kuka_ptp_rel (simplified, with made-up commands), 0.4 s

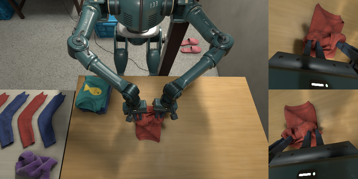R joints 93 12 -108 69 -88 58 -123, 592 -9 51, 26 18 -95, 4 -98 -18, 16. L joints 93 28 -105 81 -92 60 -126, 581 102 50, 25 -17 -95, -4 -99 16, 16. Torso joints 333. Base. Camera 817 -41 859, -43 2 -90, 0 100 2

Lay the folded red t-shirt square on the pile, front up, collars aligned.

R: PTP_REL {A1 0.12, A2 0.52, A3 0.05, A4 0.35, A5 0.05, A6 0.06, A7 -0.24}
R: GRIP(26.0)
L: PTP_REL {A1 0.10, A2 0.70, A3 0.04, A4 0.40, A5 0.07, A6 0.07, A7 -0.37}
L: GRIP(27.9)
